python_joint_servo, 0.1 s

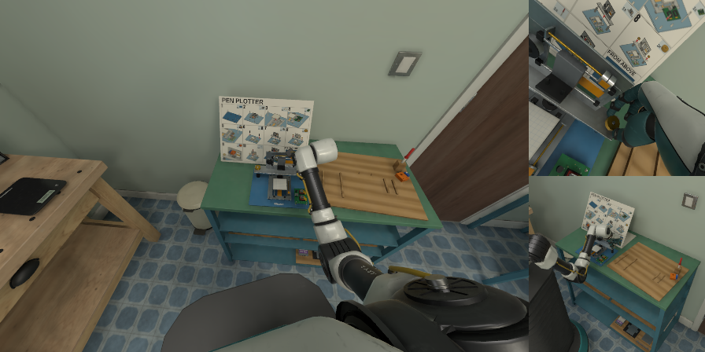R joints 23 12 94 2 -80 15, 550 -330 76, -1 0 -100, 96 -27 -1, 3, tips 4 35 124, 27 61 126, 6 45 81, -10 41 72, -21 39 64. Torso joints 358. Base. Head -15 48. Camera 82 -24 655, 62 -17 -76, -26 -97 1
arm.servo_j([0.403, 0.211, 1.648, 0.035, -1.403, 0.268])
arm.gripper.move(0.003)
arm.move_thumb(0.004, 0.035, 0.124)
arm.move_index(0.027, 0.061, 0.126)
arm.move_middle(0.006, 0.045, 0.081)
arm.move_ring(-0.010, 0.041, 0.072)
arm.move_little(-0.021, 0.039, 0.064)
torso.move(0.358)
base.move(0.000, 0.000, 0.000)
head.move(-0.260, 0.837)

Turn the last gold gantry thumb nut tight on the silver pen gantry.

arm.servo_j([0.403, 0.209, 1.647, 0.034, -1.404, 0.268])
arm.gripper.move(0.000)
arm.move_thumb(0.015, 0.041, 0.122)
arm.move_index(0.020, 0.055, 0.123)
arm.move_middle(0.006, 0.045, 0.080)
arm.move_ring(-0.010, 0.041, 0.071)
